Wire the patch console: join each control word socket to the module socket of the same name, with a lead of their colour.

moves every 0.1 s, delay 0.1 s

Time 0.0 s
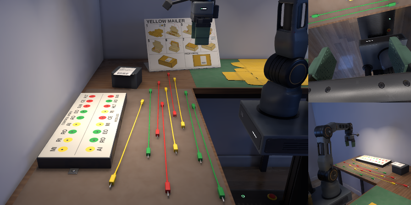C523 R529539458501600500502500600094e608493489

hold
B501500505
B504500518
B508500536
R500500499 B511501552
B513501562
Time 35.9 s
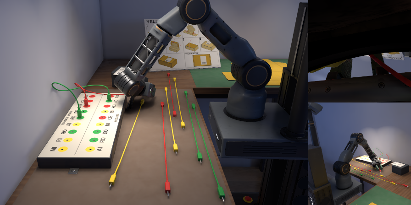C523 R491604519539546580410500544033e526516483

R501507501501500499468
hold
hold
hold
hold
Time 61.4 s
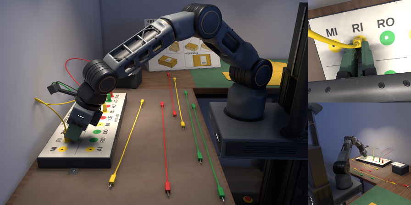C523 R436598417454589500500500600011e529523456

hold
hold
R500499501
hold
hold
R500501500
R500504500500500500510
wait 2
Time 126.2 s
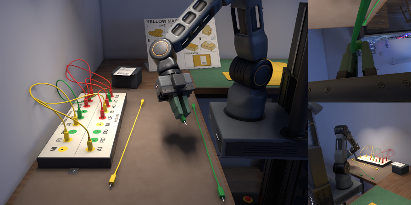C523 R508577413528574439591500542011e558497475

R455471511521478514500
R458466514519477516500
R459462515518477517500
R461461516516477518500
R461464516515477520500
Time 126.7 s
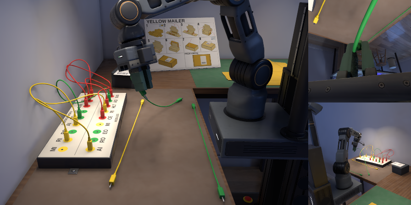C523 R483559421520597483564500577011e548503468

R458477517513477521500
R456495517511476522500
R465522513509476523500
R480546506507476523500
R490557501505477523500
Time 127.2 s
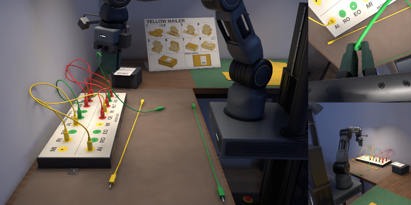C523 R464555429485599504530500595011e546504467

R494559499502480520500
R495560498501486513500
R494558498500492507500
R490545499
R488528501
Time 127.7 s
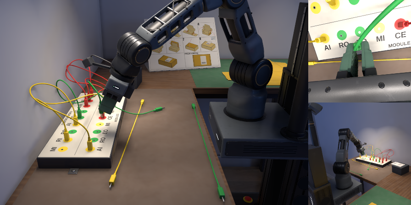C523 R458586429455589500500500600011e548504467

R492513500
R498504500
hold
hold
R500501499
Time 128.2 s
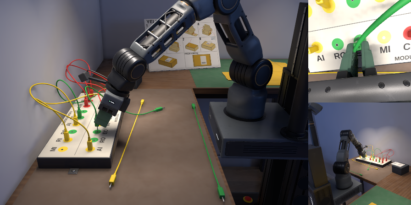C523 R455593429454589500500500600011e543507465

R499502499
R499504500
R500506500
R501509500
R500511500
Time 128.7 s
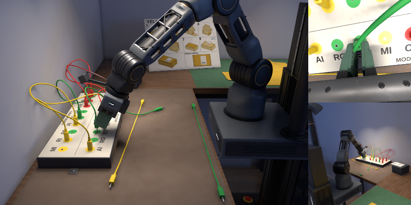C523 R455596429454589500500500600011e542508464

R500515500
R500518500
R500516500
R500513500
R500505500
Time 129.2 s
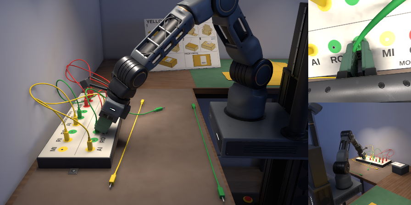C523 R455598429453588500500500600011e541508464

R500500500
R500499501
hold
hold
R501498500
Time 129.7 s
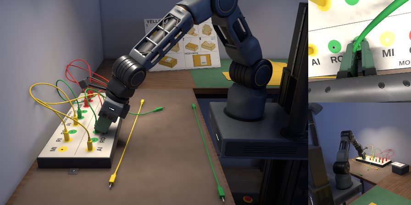C523 R455598429455589500499500600011e541509464

R501497500
hold
hold
R501500500
R501503500500500500510
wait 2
R500503500
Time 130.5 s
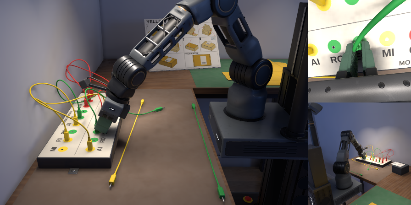C523 R455599429454589500500500600017e541509464

R501499502500500500508
R508482502
R515460501500500499500
R519444500500498496500
R518441502501496492500
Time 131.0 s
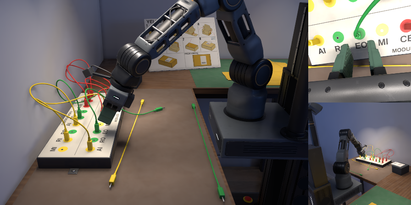C523 R460584429457590499498500600029e549502468

R520449511502493482500
R523460522503488472500
R526476533505485467500
R529490541506485467500
R530500545508486468500
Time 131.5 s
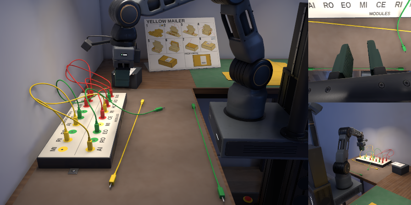C523 R472565440498600500479499598029e551500473

R529506548511486468500
R527512547513486468500
R526516547514486468500
R524520544515486470500
R522525542517485471500
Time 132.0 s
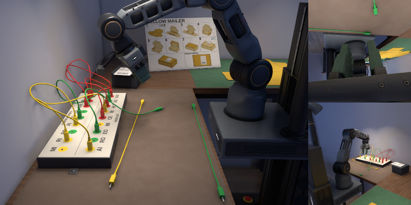C523 R488571466551582527453500588029e542505475

R519533537518486473500
R515540531518487476500
R509541520512491485500
R504537509505496494500
R502522504502499498500
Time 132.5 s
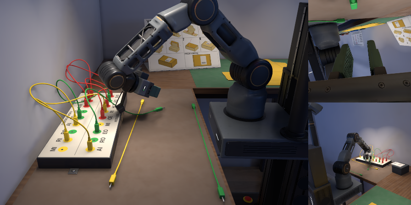C523 R496592481568546557435500576029e528517471

R500508502
hold
R500500500
R501501500
R505507503500503500500
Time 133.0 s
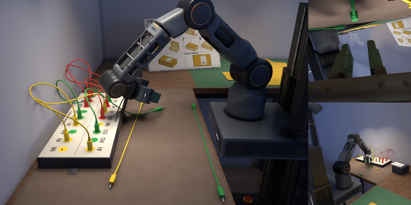C523 R496594482568545558435500576029e527518471

R508514507500507500500
R508519508500508500500
R507520505500508500500
R504518502500505500500
R501514501499502500500
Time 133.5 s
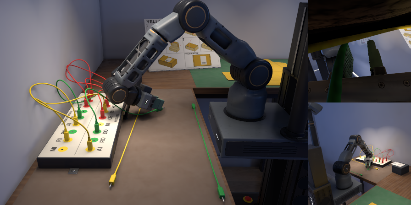C523 R500603485575545549445500584029e523522473

R500508501
hold
R500501500500500500471
hold
hold
